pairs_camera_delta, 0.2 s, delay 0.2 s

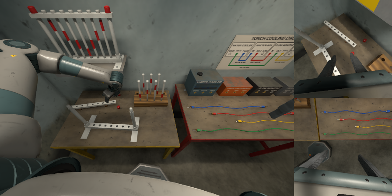R 584 76 390, 0 65 76, 99 11 -10, 128. L -273 1 728, -43 38 82, 49 -66 57, 58. Base. Camera 828, 0 -65 -76

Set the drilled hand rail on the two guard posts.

R: position x=+0 y=+0 z=+0 rotation rx=-0.1 ry=+0.1 rz=+0.0 | L: position x=-90 y=+23 z=+81 rotation rx=+2.6 ry=-12.0 rz=-6.7 grip=+4 | base forward=+0 left=+0 turn_left=+0.0
